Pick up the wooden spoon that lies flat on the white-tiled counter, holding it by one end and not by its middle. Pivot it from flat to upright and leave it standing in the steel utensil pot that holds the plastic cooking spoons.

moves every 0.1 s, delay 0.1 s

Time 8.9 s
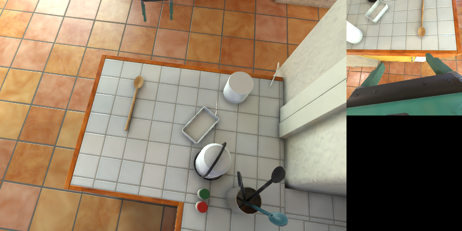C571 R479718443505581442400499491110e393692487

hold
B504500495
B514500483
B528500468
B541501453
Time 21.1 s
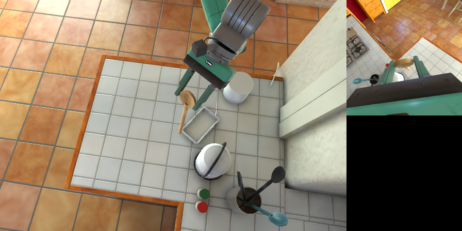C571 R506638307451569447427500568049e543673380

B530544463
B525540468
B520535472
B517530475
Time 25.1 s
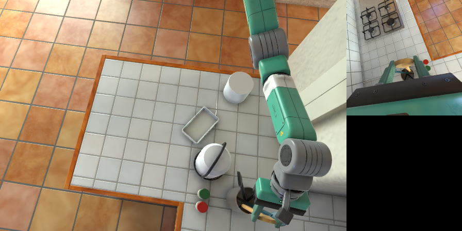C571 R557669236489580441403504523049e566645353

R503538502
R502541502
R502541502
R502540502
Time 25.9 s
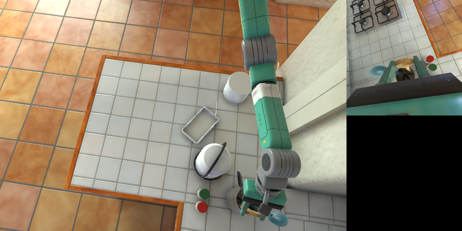C571 R559701237489580441403504523049e564658358

R502520501
R501515501
R501510501
R500505500
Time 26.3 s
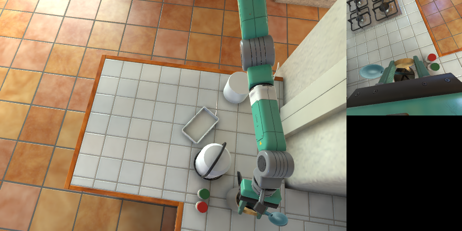C571 R559708237489580441403504523049e563659359

R500502500
hold
hold
R500500500500500500525
hold
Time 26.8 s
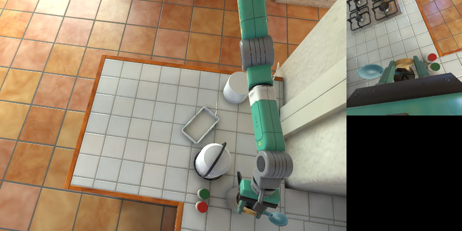C571 R559708237489580441403504523049e563659359

hold
hold
R501497503
R502490508
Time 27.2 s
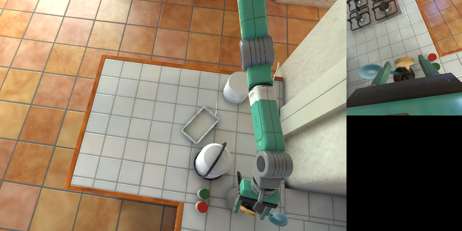C571 R559708237489580441403504523074e563659359

R503482514
R503475518
R503471521
R504467525
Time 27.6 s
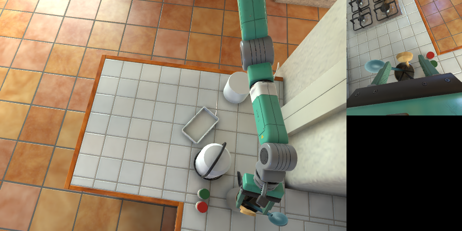C571 R560702242490580441403504523074e565666363

R505466525e503514511
R504468523e497511508
R503473519e494508505
R503479516
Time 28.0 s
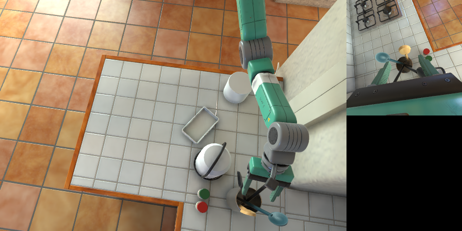C571 R562688253489580440403504523074e567672368

R502486511
R501493505
hold
hold
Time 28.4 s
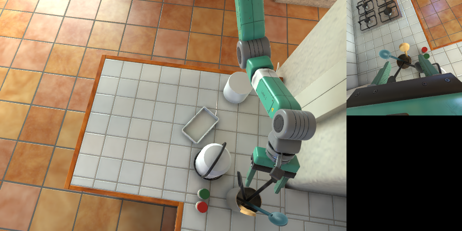C571 R563681257489580441403504523074e566674369

hold
hold
hold
hold
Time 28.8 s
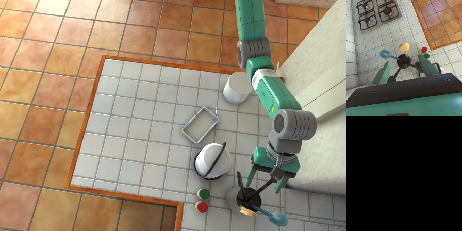C571 R563681257489580441403504523074e566674369

hold
hold
hold
hold
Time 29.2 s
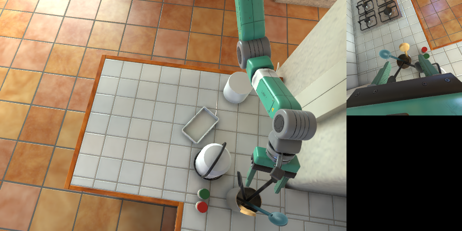C571 R563681257489580441403504523074e566674369

done
